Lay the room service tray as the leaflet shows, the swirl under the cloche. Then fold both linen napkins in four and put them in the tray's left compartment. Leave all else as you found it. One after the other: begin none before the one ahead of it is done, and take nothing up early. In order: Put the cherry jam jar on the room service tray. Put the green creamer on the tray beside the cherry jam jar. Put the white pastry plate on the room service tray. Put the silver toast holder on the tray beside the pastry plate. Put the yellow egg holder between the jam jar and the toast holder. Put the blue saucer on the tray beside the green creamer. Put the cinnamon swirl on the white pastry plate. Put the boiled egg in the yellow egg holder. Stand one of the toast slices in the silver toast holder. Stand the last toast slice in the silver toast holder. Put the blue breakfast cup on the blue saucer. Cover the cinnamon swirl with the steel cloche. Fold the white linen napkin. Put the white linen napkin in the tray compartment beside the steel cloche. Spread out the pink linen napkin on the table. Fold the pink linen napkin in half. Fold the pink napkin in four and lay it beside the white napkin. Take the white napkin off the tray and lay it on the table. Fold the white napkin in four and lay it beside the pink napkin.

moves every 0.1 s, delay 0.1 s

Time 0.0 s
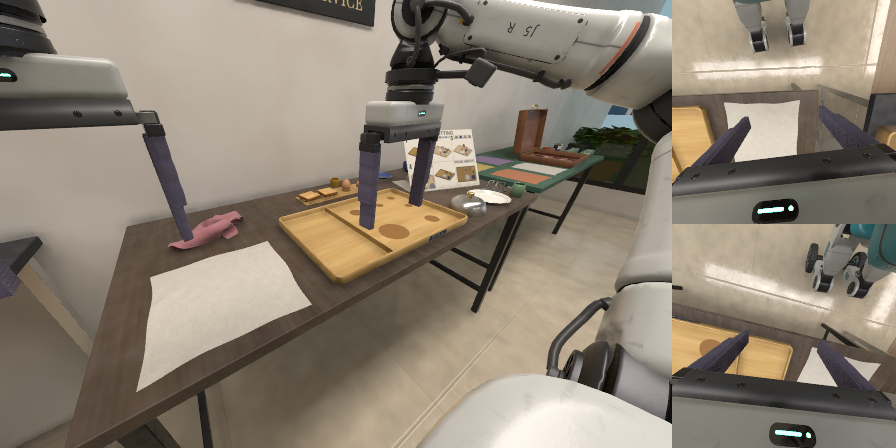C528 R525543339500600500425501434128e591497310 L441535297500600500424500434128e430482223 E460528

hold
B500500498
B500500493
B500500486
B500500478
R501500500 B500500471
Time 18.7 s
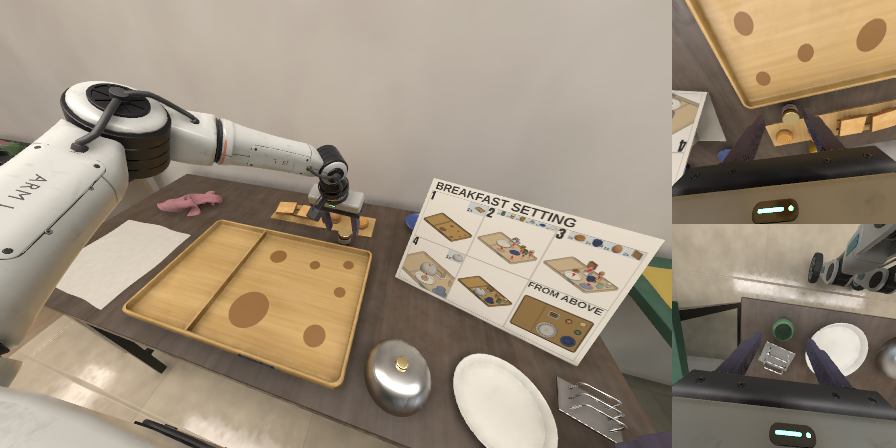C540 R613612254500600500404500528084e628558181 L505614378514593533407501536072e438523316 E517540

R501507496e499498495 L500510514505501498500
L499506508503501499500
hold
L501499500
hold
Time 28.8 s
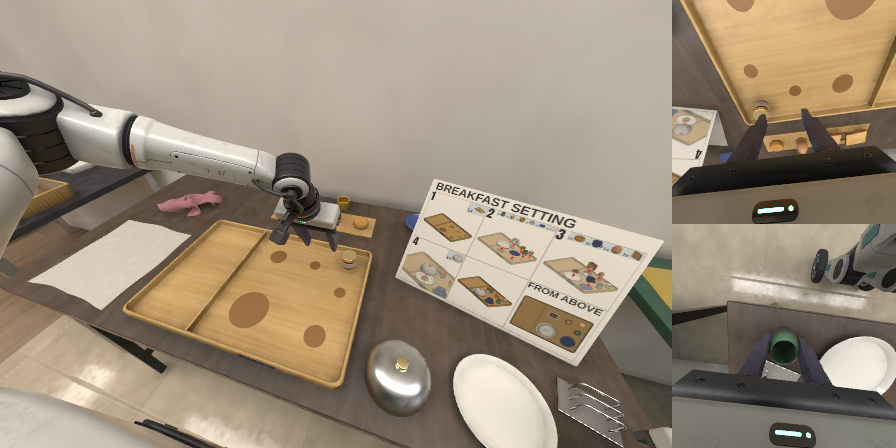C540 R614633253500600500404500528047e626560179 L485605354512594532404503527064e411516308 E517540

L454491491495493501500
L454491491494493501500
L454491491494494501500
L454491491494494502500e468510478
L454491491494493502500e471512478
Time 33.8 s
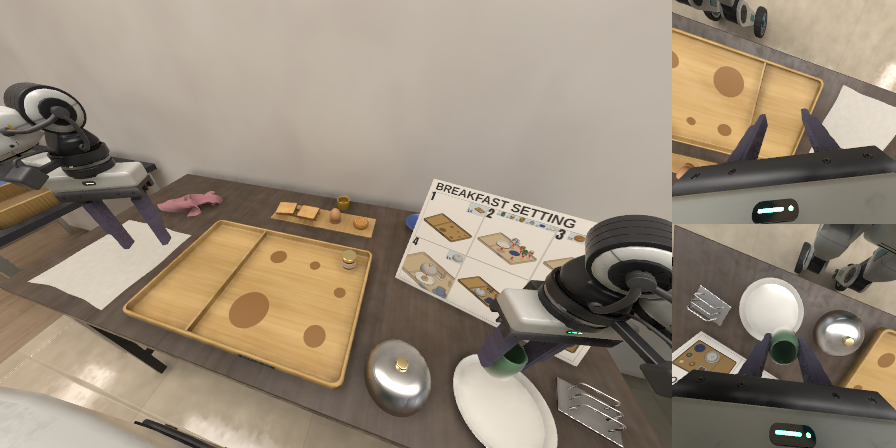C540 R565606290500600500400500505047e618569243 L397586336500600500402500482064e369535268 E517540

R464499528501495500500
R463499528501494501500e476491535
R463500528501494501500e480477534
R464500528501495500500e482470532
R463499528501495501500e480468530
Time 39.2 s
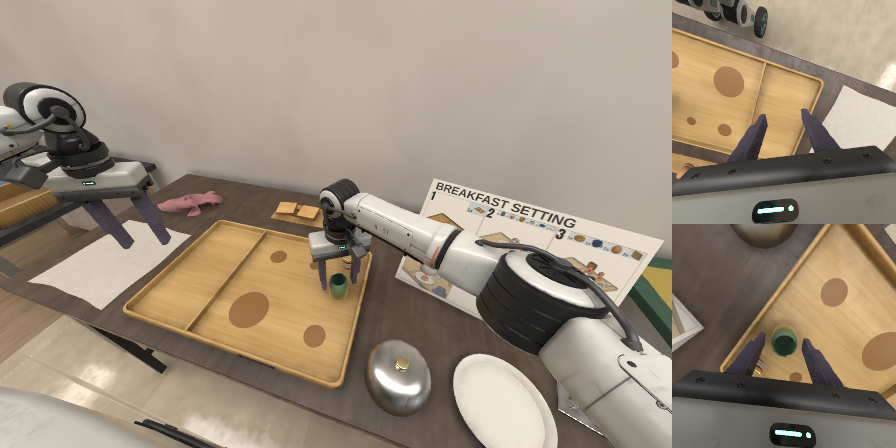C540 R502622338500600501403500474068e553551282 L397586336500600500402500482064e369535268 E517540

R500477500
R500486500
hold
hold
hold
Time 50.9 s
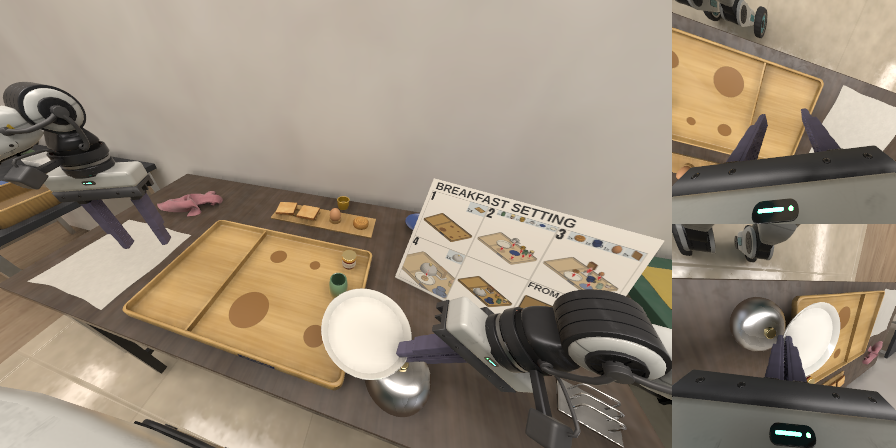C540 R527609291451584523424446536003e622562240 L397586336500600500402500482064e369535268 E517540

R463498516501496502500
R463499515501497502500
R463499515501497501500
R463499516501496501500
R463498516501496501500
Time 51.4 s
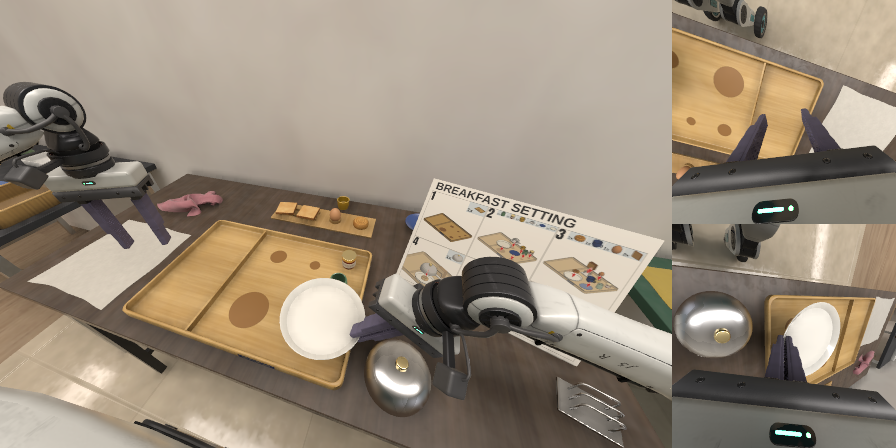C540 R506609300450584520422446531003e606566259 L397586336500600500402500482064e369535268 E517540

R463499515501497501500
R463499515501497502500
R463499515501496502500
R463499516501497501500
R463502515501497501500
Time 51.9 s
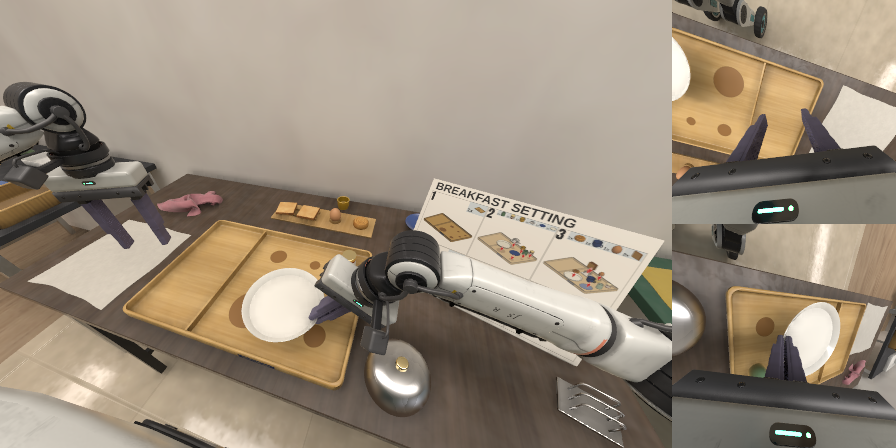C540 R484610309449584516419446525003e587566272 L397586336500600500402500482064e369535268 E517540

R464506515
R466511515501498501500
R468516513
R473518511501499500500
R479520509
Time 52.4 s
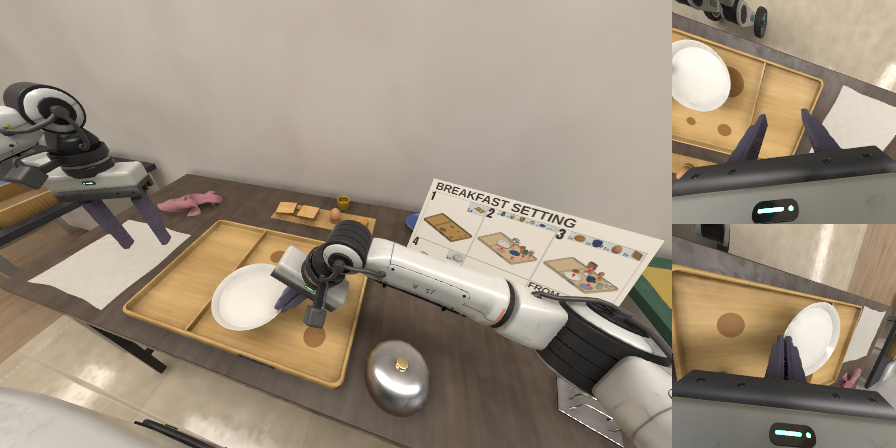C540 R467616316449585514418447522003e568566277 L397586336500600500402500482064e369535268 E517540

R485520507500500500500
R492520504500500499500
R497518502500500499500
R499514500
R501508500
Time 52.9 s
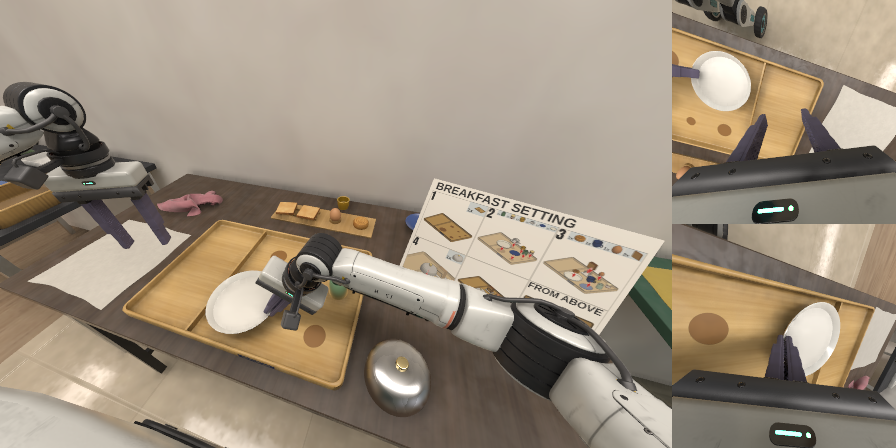C540 R461627318451586513417450522003e561569276 L397586336500600500402500482064e369535268 E517540

hold
hold
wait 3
R500498500
hold
hold
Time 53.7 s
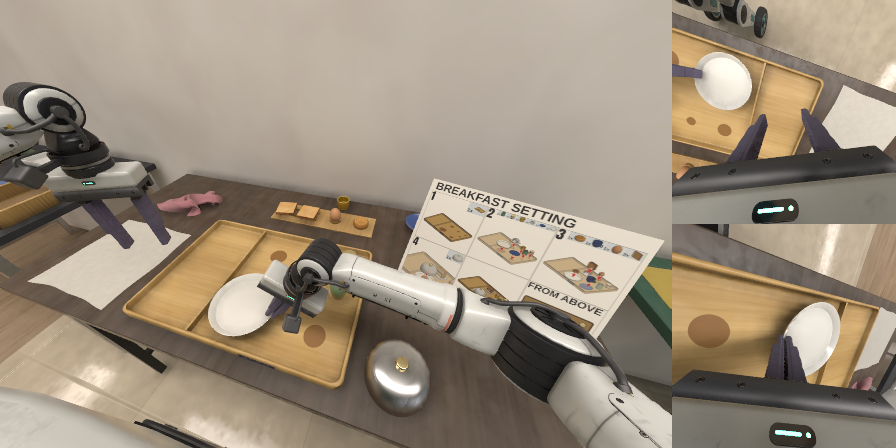C540 R461628318451586513417450522003e561570276 L397586336500600500402500482064e369535268 E517540

hold
R499502501500500500500
R499506501499500500500
R500507500499500499500
R500505499500500499500
R500503499500500498500
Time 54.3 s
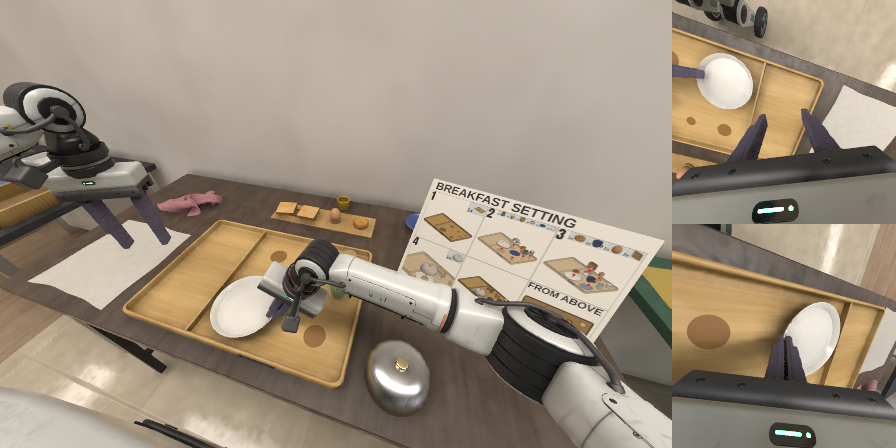C540 R461631318454588512415452523003e559570276 L397586336500600500402500482064e369535268 E517540

R500502500499500497500
R500501500499500498500
R500502500499500498500
R500503500499500497500
hold
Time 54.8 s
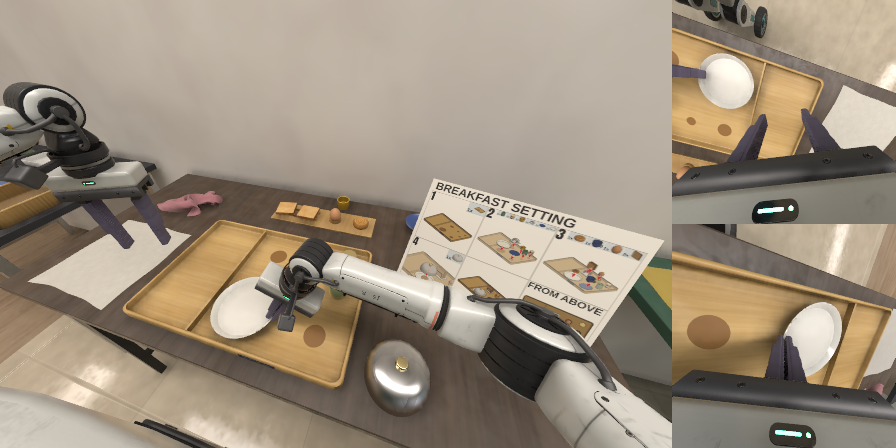C540 R461632319457589511414455523003e556569277 L397586336500600500402500482064e369535268 E517540

hold
R501502499
hold
R501501500499500498500
hold
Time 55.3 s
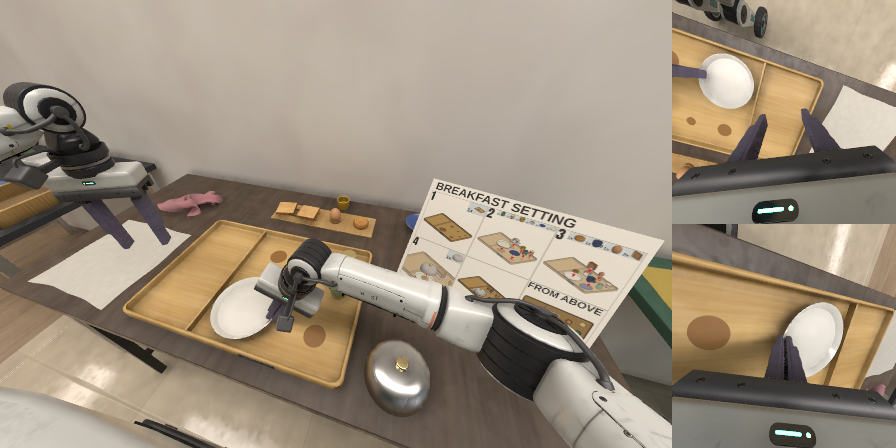C540 R461632319457590511413456523003e556569277 L397586336500600500402500482064e369535268 E517540

hold
hold
R500501499
R500502499
hold
R501502500
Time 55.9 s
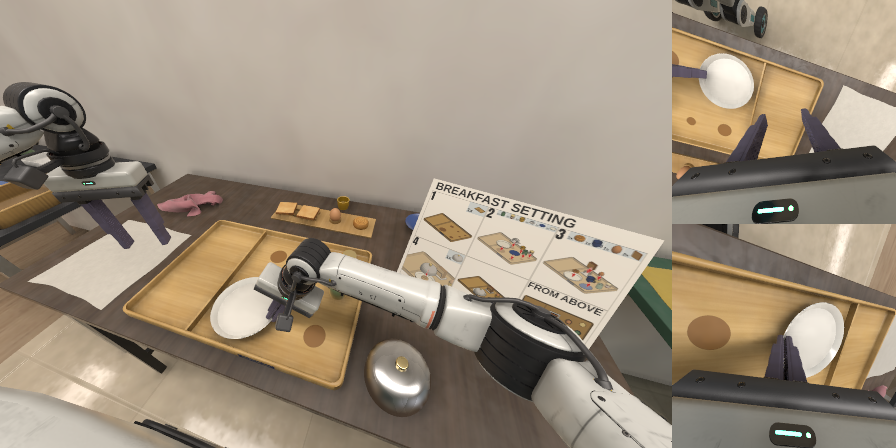C540 R461632319458590511413456523003e556569277 L397586336500600500402500482064e369535268 E517540

R501502500
R500503500
hold
R500502500
hold
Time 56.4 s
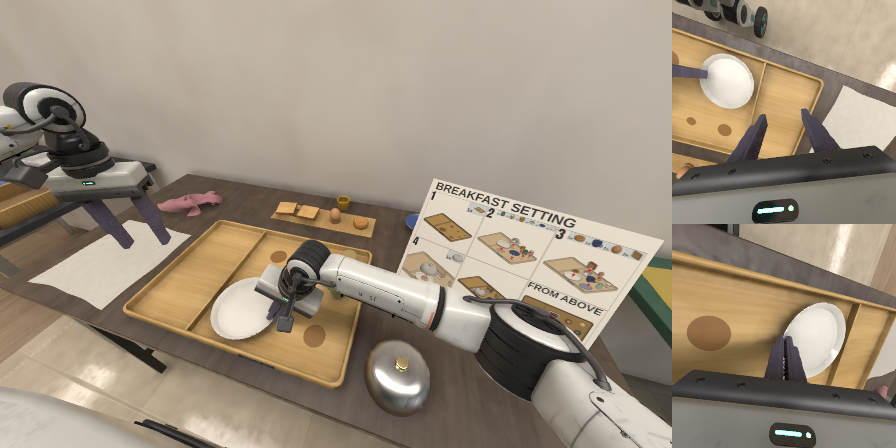C540 R461633319458590511413456523003e555569277 L397586336500600500402500482064e369535268 E517540

R500502500
R500502500
R500502500
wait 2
R500502500499500498515
R500501500
R500500500
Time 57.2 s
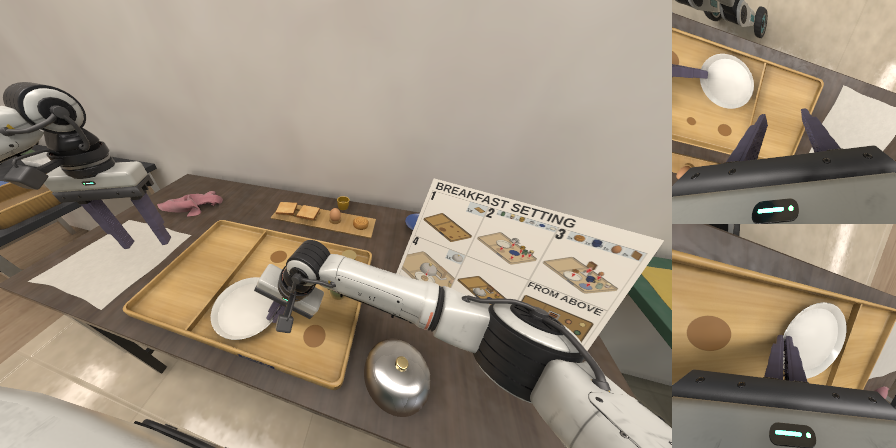C540 R461634319459590511413457523013e555569277 L397586336500600500402500482064e369535268 E517540

R500499500
R501499499
R502498500
R502496500
R503493499
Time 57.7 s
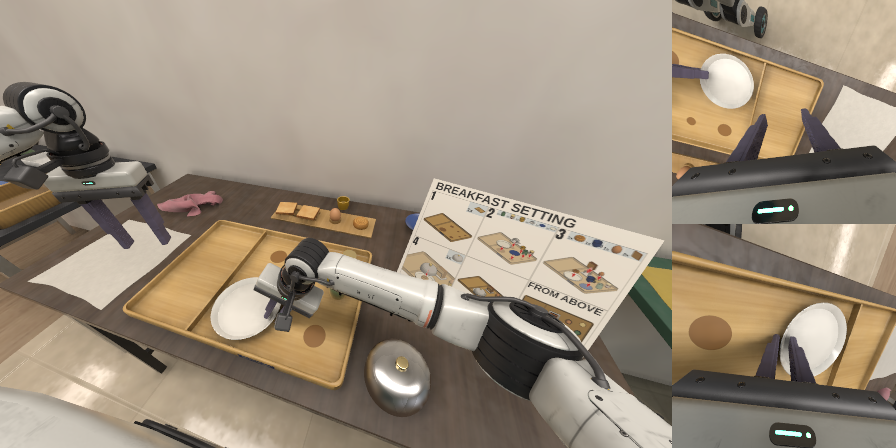C540 R461633319459591510412458524018e555568277 L397586336500600500402500482064e369535268 E517540

R504490499
R505488499
R504492499
hold
hold
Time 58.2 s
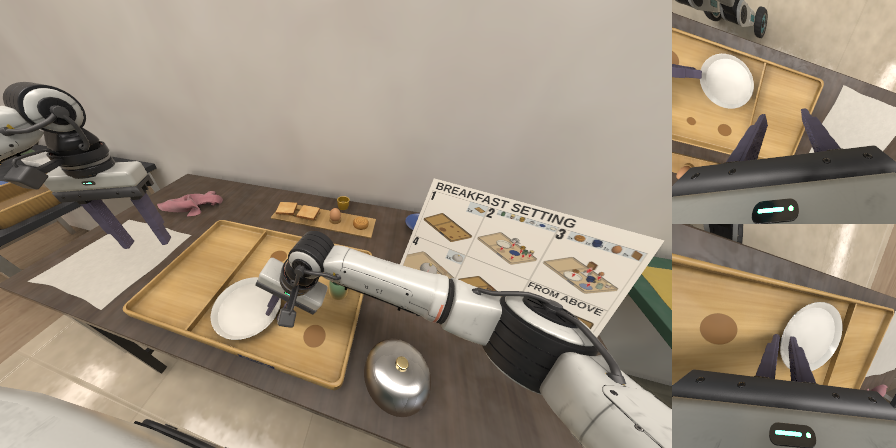C540 R463628318459591510412458524018e558566278 L397586336500600500402500482064e369535268 E517540

hold
hold
hold
R499501499
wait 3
R504489499
R507478499
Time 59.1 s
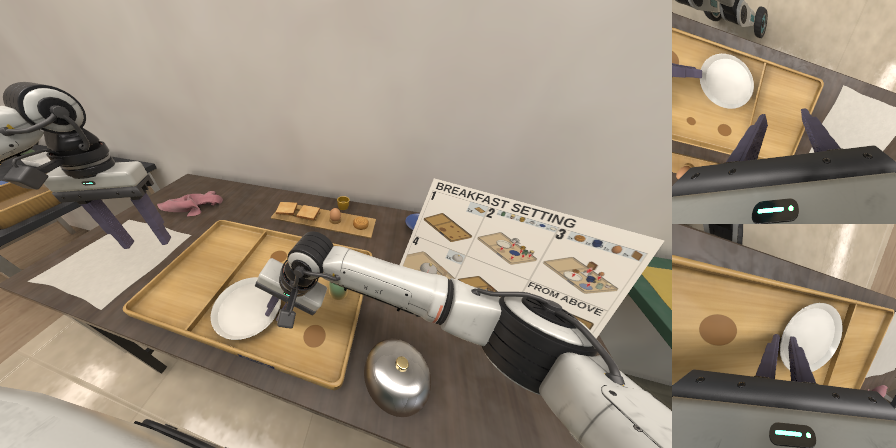C540 R463628318459591510412458524018e559566278 L397586336500600500402500482064e369535268 E517540

R509469498e511490503
R512464497500501500500
R519464494499503499500
R526468491498506498500
R533478488496510497500
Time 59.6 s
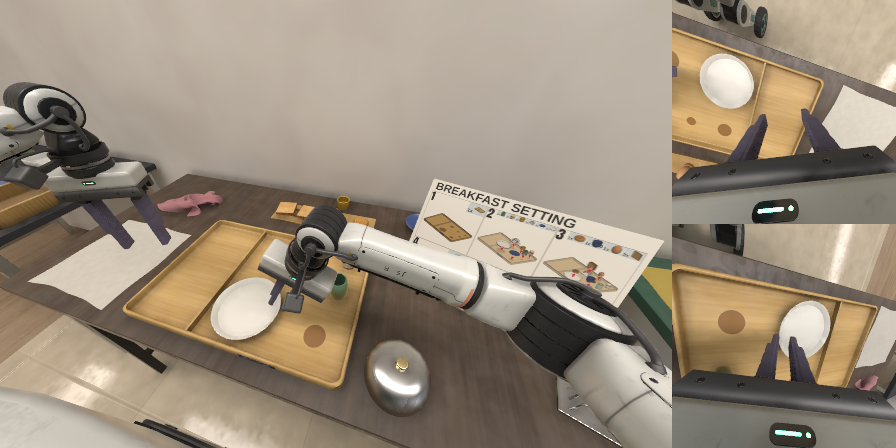C540 R471610316460591511413459527018e568559280 L397586336500600500402500482064e369535268 E517540

R538489486495514496500
R540494485495515495500
R541495484495515495500
R541496484495515495500
R541496484495515496500
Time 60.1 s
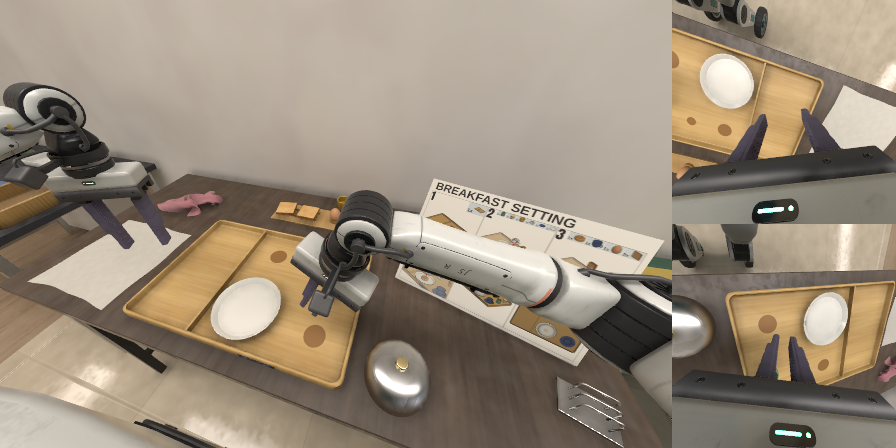C540 R492604308470595514421468552018e584555277 L397586336500600500402500482064e369535268 E517540

R541495484494515496500e526499489
R541496484494516495500e523499489
R540496483494516495500
R540495483495515495500
R541495484495515495500
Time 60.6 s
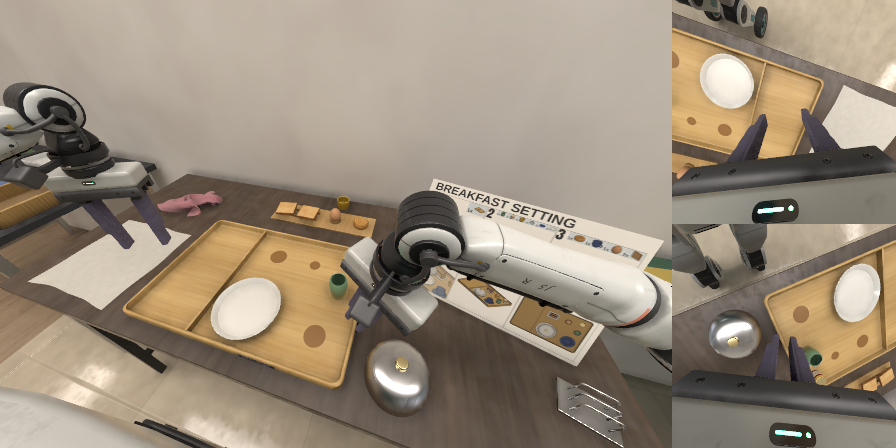C540 R514601299481598512437479575018e598554270 L397586336500600500402500482064e369535268 E517540

R541495483494515495500
R540495483494515495500
R540495484495515495500e525489482
R540495483495515495500e527480480
R540495483495515496500
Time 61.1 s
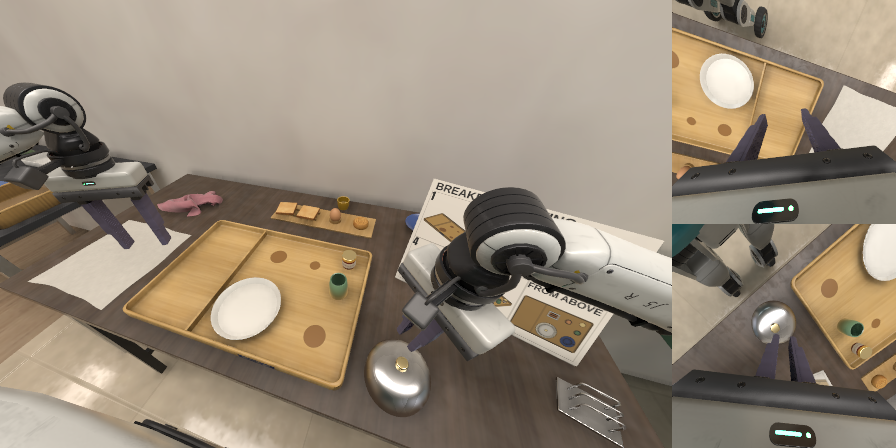C540 R537598290493599507460491591018e612548260 L397586336500600500402500482064e369535268 E517540

R539494484495515496500
R537495484495515496500e520483477
R533496485496516497500e519483476
R526497487498515498500e515492478
R515499492499509499500
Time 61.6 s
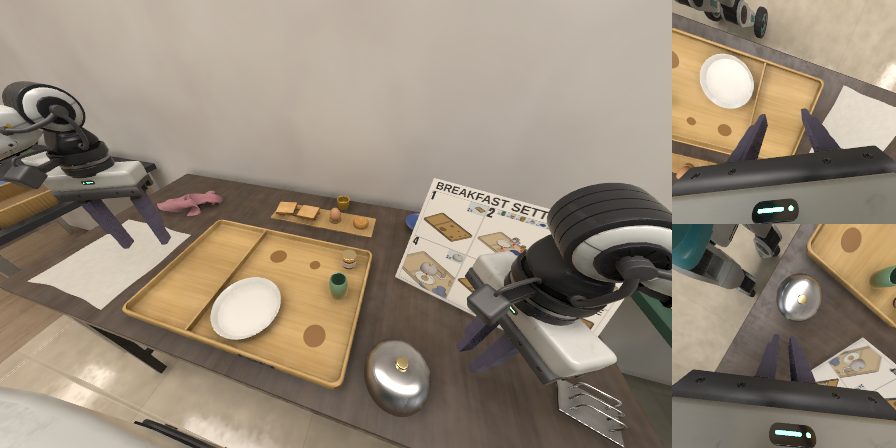C540 R556595282499600501489499599018e623541247 L397585336500600500402500482064e369535268 E517540

hold
hold
hold
hold
hold
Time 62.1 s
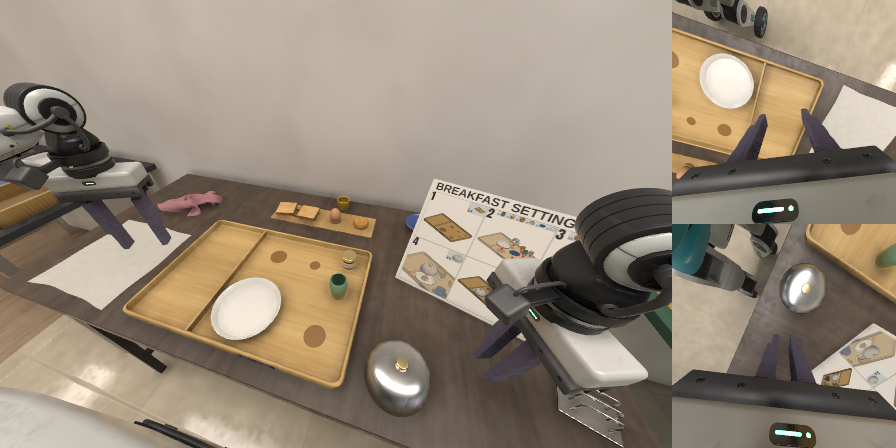C540 R559596280500600500494500600018e624541246 L397586336500600500402500482064e369535268 E517540

R509500496500507500500
R517499491500514500500
R520499488500516500500
R520499488500516500500
R520499489500517500500
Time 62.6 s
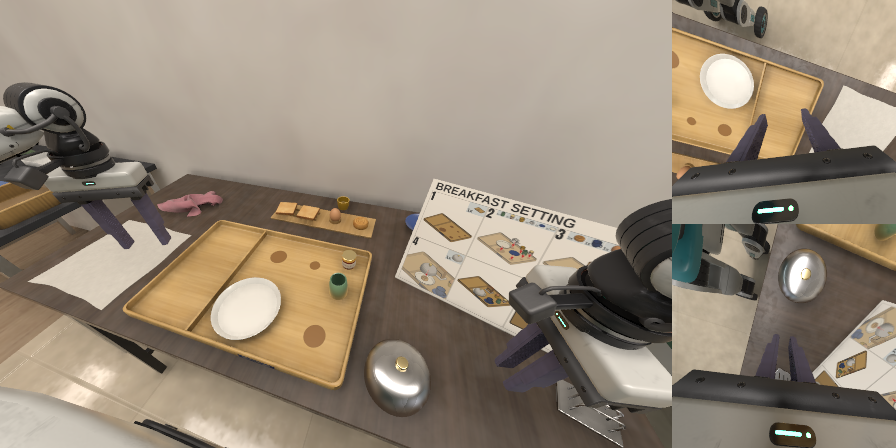C540 R567595276500600500516500599018e629541236 L397586336500600500402500482064e369535268 E517540

R520499489500517500500
R520499489500516499500
R520499489499516499500
R520499489499516500500
R520499489500516500500
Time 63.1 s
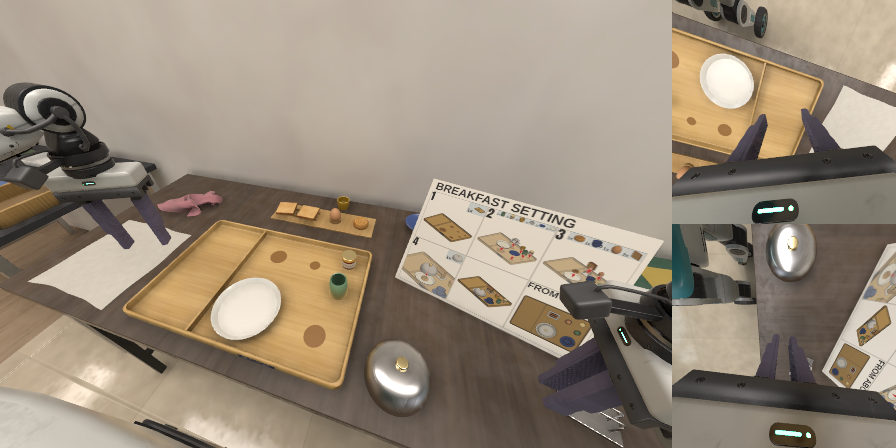C540 R578595270500600500546500589018e633540221 L397586336500600500402500482064e369535268 E517540

R520500489500516500500
R520500489500516500500
R520499489500516500500
R520499489500516500500
R520499489500516499500
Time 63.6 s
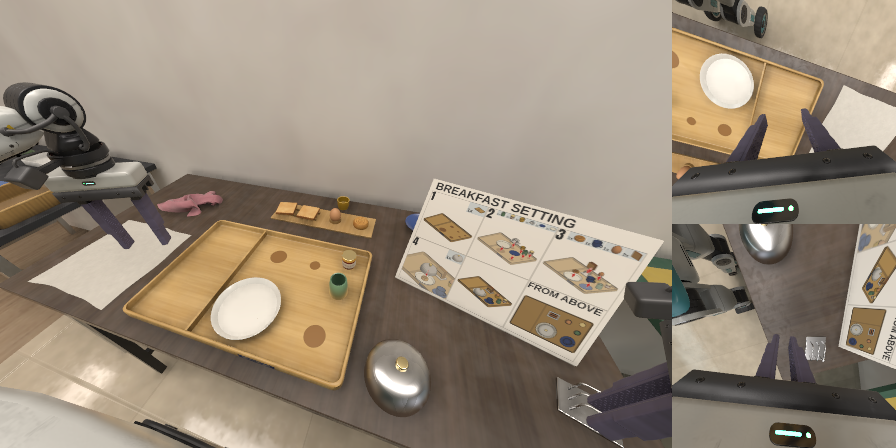C540 R589594264500600500571500570018e635539206 L397586336500600500402500482064e369535268 E517540

R520499489499516499500
R520499489499516500500
R520499489500516500500
R519499489500516500500
R519499489500516500500
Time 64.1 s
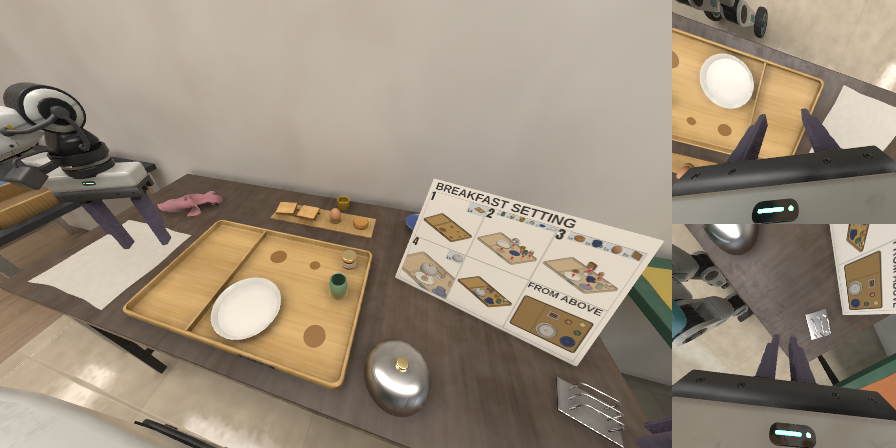C540 R600594258500600500589500545018e634537192 L397586336500600500402500482064e369535268 E517540

R518499490500515500500
R516499491500513500500
R514499493500511499500
R512500494500510499500
R510500495500508500500
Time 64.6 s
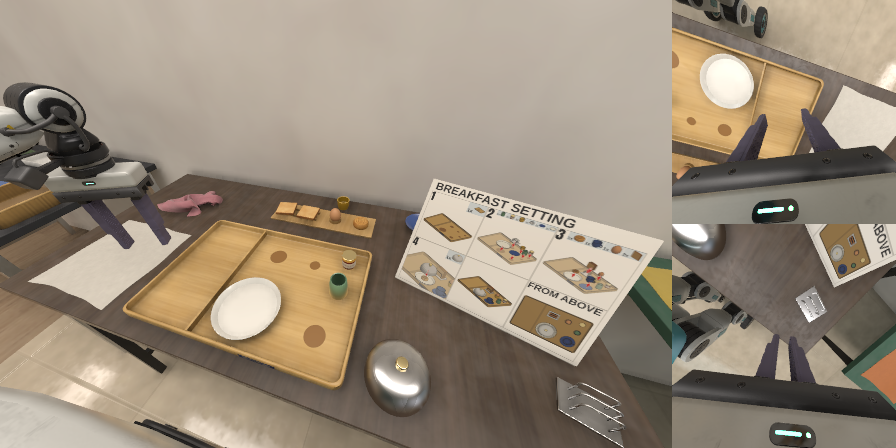C540 R609593253500600500598500521018e631535183 L397586336500600500402500482064e369535268 E517540

R508500495500506500500
hold
hold
hold
hold
hold
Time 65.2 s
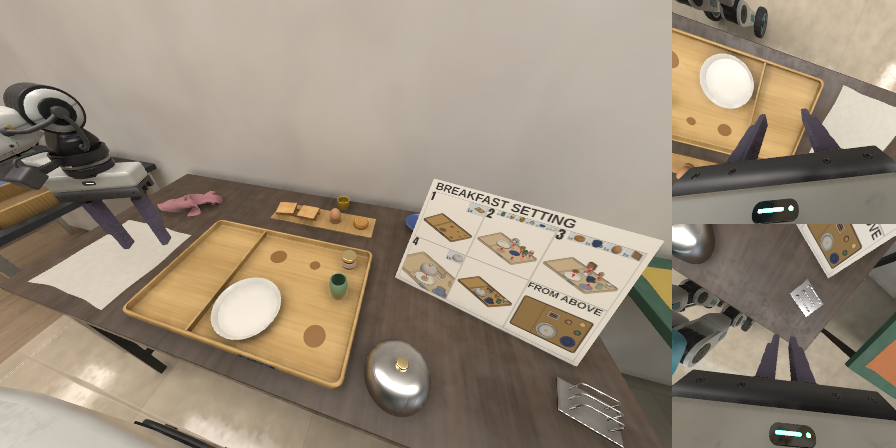C540 R610593252500600500599500517018e631535181 L397586336500600500402500482064e369535268 E517540

B500500494
B500500484
B500500473
R501500499 L501500500 B500500463
L501500501 B500500453
B500500445
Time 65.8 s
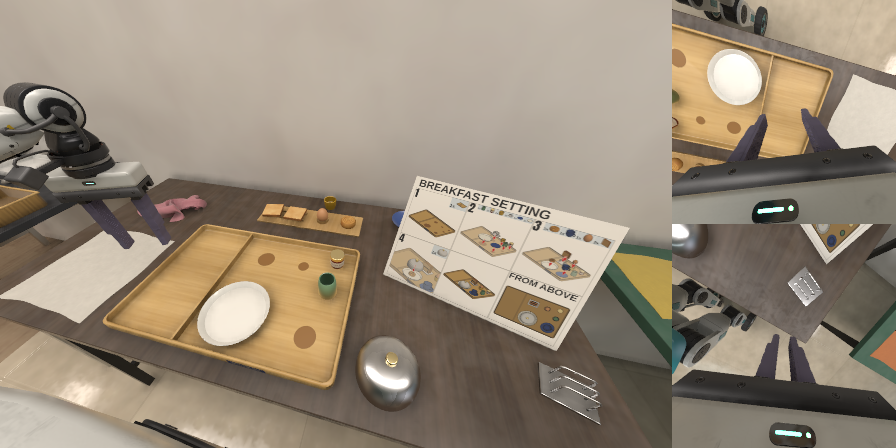C540 R610593252500600500599500517018e630535178 L397586336500600500402500482064e370535271 E517540

B500500437
R500500499 L501500500 B500500431
B500500427
R500500500500501500500 B500500424
R500500500 B500500422
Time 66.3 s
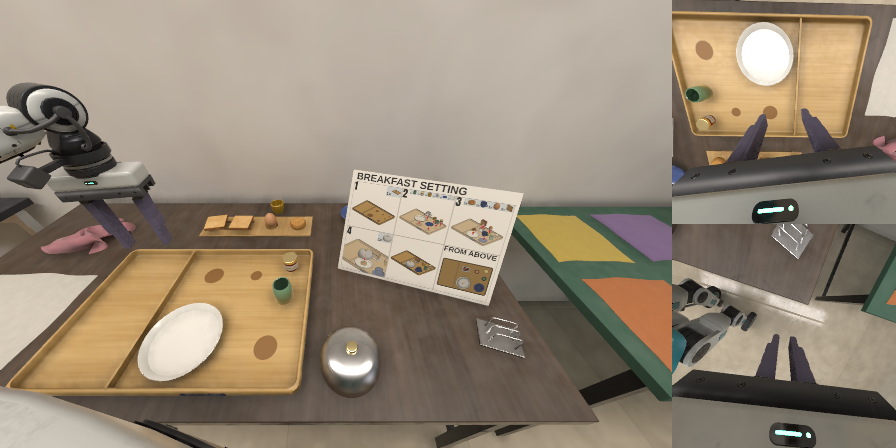C540 R610593252500600500599500517018e629535176 L397586336500600500402500482064e371535272 E517540

B500500422
B500500425
B500500428
B500500433
B500500440
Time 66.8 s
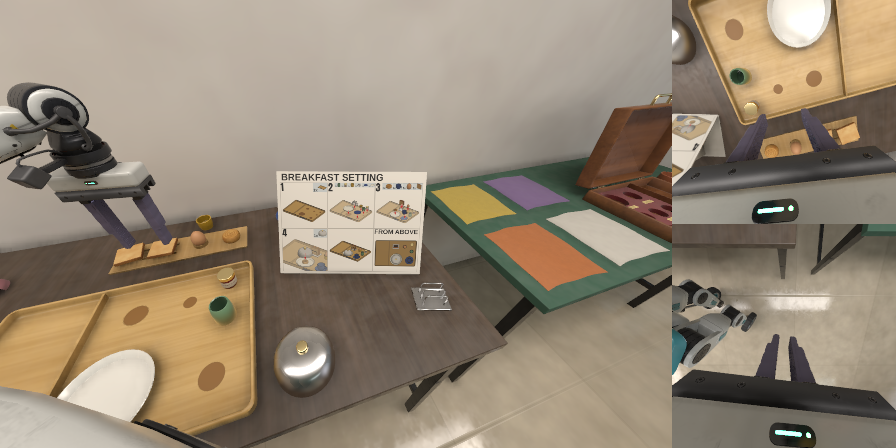C540 R610593252500600500599500516018e629534176 L397586336500600500402500482064e371535271 E517540

B500500448
R500500501 B500500456
L499500500 B500500466
B500500477
R500500500499499500500 L499500499 B500500488
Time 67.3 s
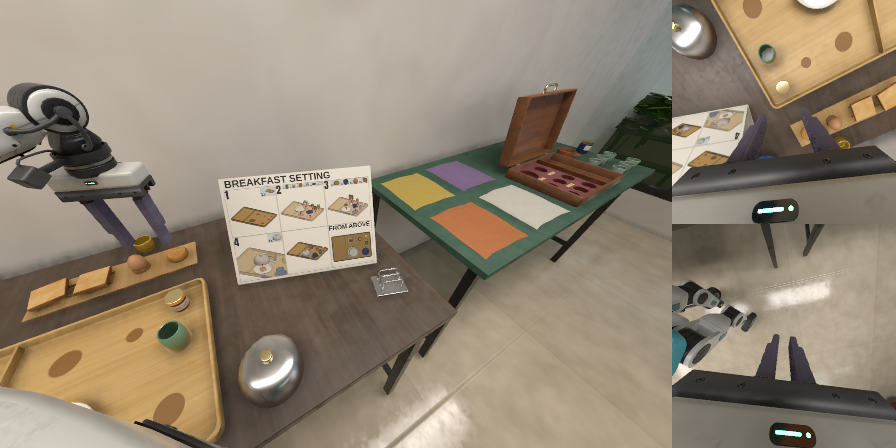C540 R610593252500600500599500516018e630535179 L397586336499600500402499482064e369535269 E517540

R499500501 L499500499
hold
hold
hold
hold
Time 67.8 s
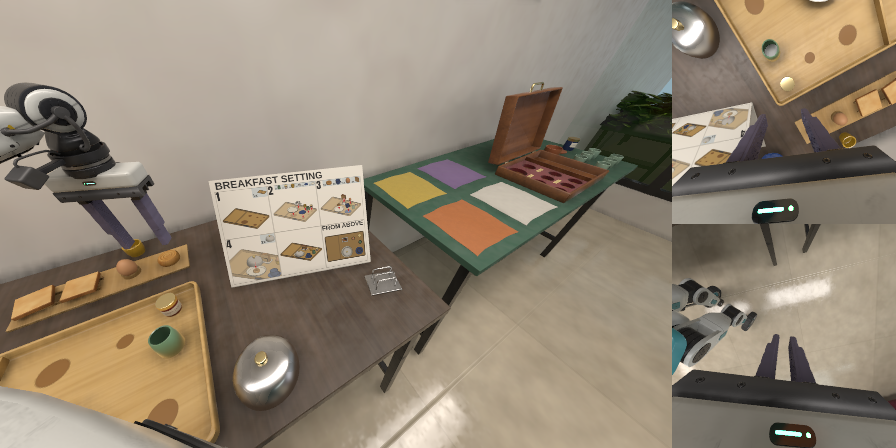C540 R610593252500600499598500517018e631535181 L397586336500600500402500482064e369535268 E517540

E509501
E533505
E566510
E595515
E611517
E607516
